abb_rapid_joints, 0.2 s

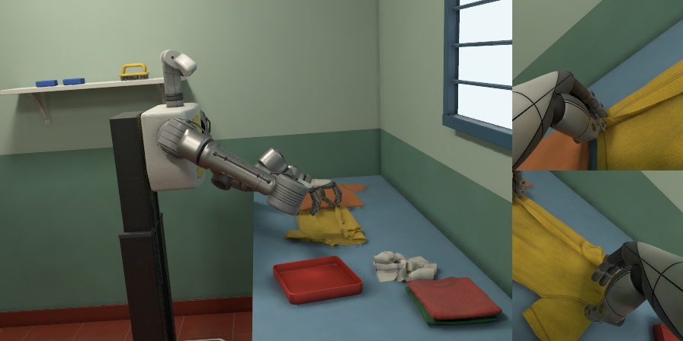R joints 58 30 -82 129 23 -104 104, 493 5 908, 0 0 -100, 100 0 0, 42, tips 14 22 134, 25 79 136, 7 80 136, -12 80 131. L joints 11 41 -34 105 -9 -46 60, 655 302 834, 42 0 -91, -91 1 -42, 0, tips 18 -45 133, 25 -60 136, 6 -60 135, -11 -55 131. Torso joints 753. Base. Camera 336 -1795 1482, -1 98 -22, 100 -1 -7
T_ROB_R: MoveAbsJ [57.5,30.1,-82.3,129.3,22.8,-103.5,103.6], vmax, fine, tool0;
T_ROB_R: g_MoveTo 41.5;
T_ROB_R: Set_thumb [13.9,21.8,133.9];
T_ROB_R: Set_index [24.8,79.3,135.6];
T_ROB_R: Set_middle [6.6,79.7,135.5];
T_ROB_R: Set_ring [-11.7,80.2,131.3];
T_ROB_L: MoveAbsJ [11.3,41.1,-33.8,104.9,-9.5,-45.6,59.6], vmax, fine, tool0;
T_ROB_L: g_MoveTo 0.0;
T_ROB_L: Set_thumb [17.7,-44.8,132.7];
T_ROB_L: Set_index [25.2,-59.9,135.8];
T_ROB_L: Set_middle [5.9,-60.2,134.6];
T_ROB_L: Set_ring [-11.5,-55.3,131.3];
Set_torso [753.2];
Set_base [0.0,0.0,0.0];

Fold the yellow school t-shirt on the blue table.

T_ROB_R: MoveAbsJ [57.5,30.1,-82.3,129.5,22.8,-103.7,103.7], vmax, fine, tool0;
T_ROB_R: g_MoveTo 39.4;
T_ROB_R: Set_thumb [13.8,22.7,133.9];
T_ROB_R: Set_index [24.8,77.7,135.2];
T_ROB_R: Set_middle [6.6,78.6,135.0];
T_ROB_R: Set_ring [-11.6,80.0,131.2];
T_ROB_L: MoveAbsJ [10.6,41.5,-33.7,106.0,-9.7,-46.0,59.7], vmax, fine, tool0;
T_ROB_L: g_MoveTo 23.5;
T_ROB_L: Set_thumb [14.2,-27.3,134.2];
T_ROB_L: Set_index [25.1,-74.5,135.7];
T_ROB_L: Set_middle [6.4,-75.5,135.6];
T_ROB_L: Set_ring [-11.5,-73.2,131.9];
